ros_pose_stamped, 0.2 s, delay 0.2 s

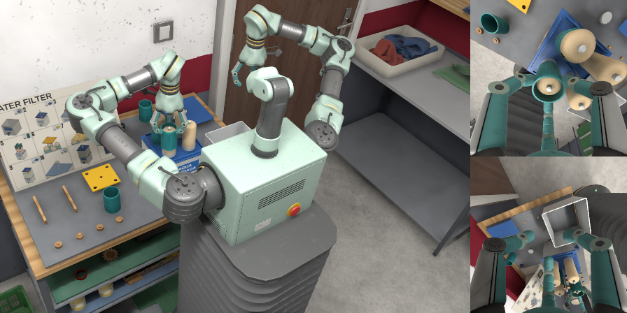R 451 -285 1158, 0 0 -100, -64 77 0, 54, tips 0 -35 147, 30 17 146, -30 17 146. L 436 37 1086, 0 0 -100, 88 -47 0, 48, tips 0 32 146, 28 -16 146, -27 -16 146. Base. Camera -574 601 2065, 56 -47 -68, -56 -82 11
right_pose: {position: {x: 0.4506, y: -0.2854, z: 1.1578}, orientation: {x: 0.342, y: -0.940, z: 0.000, w: 0.000}}
right_gripper: {position: 0.0535}
right_thumb: {thumb_x: 0.0000, thumb_y: -0.0347, thumb_z: 0.1468}
right_index: {index_x: 0.0301, index_y: 0.0173, index_z: 0.1462}
right_middle: {middle_x: -0.0302, middle_y: 0.0173, middle_z: 0.1464}
left_pose: {position: {x: 0.4363, y: 0.0374, z: 1.0865}, orientation: {x: -0.857, y: -0.515, z: 0.001, w: 0.001}}
left_gripper: {position: 0.0479}
left_thumb: {thumb_x: 0.0000, thumb_y: 0.0321, thumb_z: 0.1463}
left_index: {index_x: 0.0279, index_y: -0.0157, index_z: 0.1461}
left_middle: {middle_x: -0.0272, middle_y: -0.0162, middle_z: 0.1458}
base: {forward: 0.0000, left: 0.0000, turn_left: 0.000}

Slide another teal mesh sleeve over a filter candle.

right_pose: {position: {x: 0.4502, y: -0.2856, z: 1.1579}, orientation: {x: 0.343, y: -0.940, z: 0.001, w: 0.000}}
right_gripper: {position: 0.0537}
right_thumb: {thumb_x: 0.0000, thumb_y: -0.0344, thumb_z: 0.1467}
right_index: {index_x: 0.0299, index_y: 0.0173, index_z: 0.1462}
right_middle: {middle_x: -0.0302, middle_y: 0.0177, middle_z: 0.1463}
left_pose: {position: {x: 0.4358, y: 0.0372, z: 1.0479}, orientation: {x: -0.858, y: -0.514, z: 0.001, w: 0.001}}
left_gripper: {position: 0.0334}
left_thumb: {thumb_x: 0.0000, thumb_y: 0.0236, thumb_z: 0.1435}
left_index: {index_x: 0.0167, index_y: -0.0094, index_z: 0.1423}
left_middle: {middle_x: -0.0167, middle_y: -0.0110, middle_z: 0.1420}
base: {forward: -0.0001, left: 0.0000, turn_left: 0.000}
